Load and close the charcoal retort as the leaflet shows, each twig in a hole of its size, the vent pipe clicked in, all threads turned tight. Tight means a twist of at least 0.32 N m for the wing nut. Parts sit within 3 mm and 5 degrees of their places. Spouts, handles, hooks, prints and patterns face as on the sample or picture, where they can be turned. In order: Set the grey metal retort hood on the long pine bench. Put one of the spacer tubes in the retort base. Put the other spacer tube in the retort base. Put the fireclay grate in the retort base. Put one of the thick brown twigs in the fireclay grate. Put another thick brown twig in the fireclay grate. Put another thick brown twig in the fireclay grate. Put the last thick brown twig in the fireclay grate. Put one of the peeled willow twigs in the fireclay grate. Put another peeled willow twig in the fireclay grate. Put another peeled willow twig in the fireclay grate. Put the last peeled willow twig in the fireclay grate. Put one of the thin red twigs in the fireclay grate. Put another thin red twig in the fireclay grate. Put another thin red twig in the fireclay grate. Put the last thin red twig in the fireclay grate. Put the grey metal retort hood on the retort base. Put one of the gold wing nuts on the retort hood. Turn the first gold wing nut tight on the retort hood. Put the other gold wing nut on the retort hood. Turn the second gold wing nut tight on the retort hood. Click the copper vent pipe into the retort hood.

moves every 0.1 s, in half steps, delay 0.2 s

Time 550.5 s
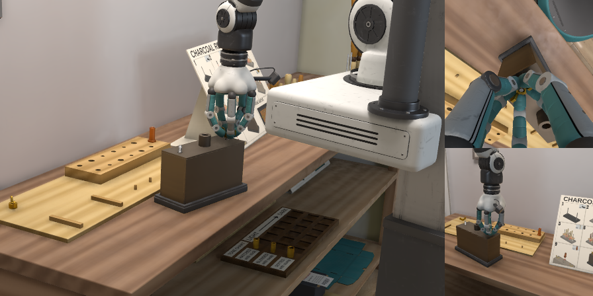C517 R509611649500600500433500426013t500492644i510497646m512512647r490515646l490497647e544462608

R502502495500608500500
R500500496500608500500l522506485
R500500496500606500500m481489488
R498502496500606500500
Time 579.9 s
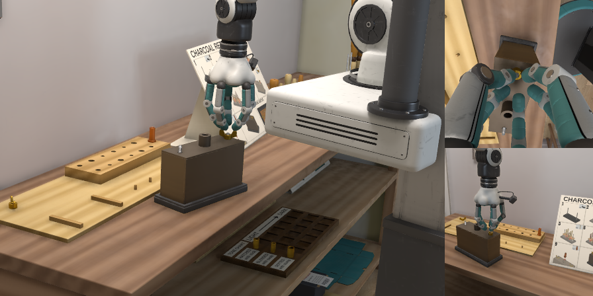C517 R508606647500600500521500402024t500480647i519493647m512516647r488516646l481493647e546459604

hold
hold
R504516498500500500500
R504530498
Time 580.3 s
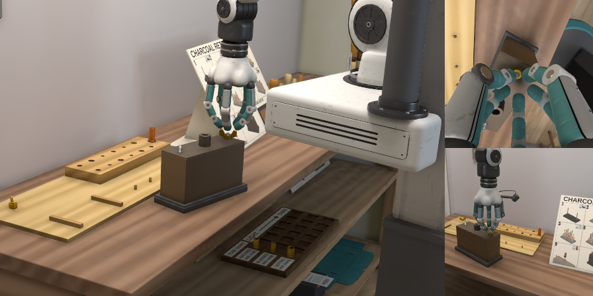C517 R508605647500600500539500408024t500480647i519493647m512516647r488516646l481493647e547459604

R503526501500508500500
R500510500500522500500
R499502498500554500500
R497500499501586502500
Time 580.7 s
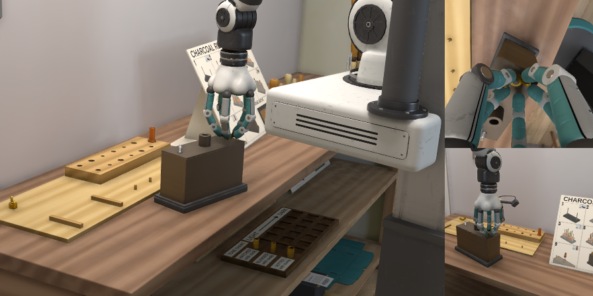C517 R508610647500600500535500406024t500480647i519493647m512516647r488516646l481494647e544461606

R498498501501600502500i500501499
R498498501500602500500
R496500502500604500500i500502499l500499499
R497500504500604500500
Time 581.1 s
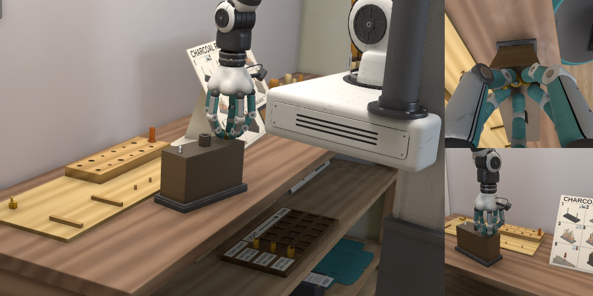C517 R507610647500600501474501404024t500480647i519493647m512516647r488516646l481495647e544461607

R500498504500604500500
R500498504500604500500t500499500l500498500
R500498504500604500500i499501500
R503498505500606500500
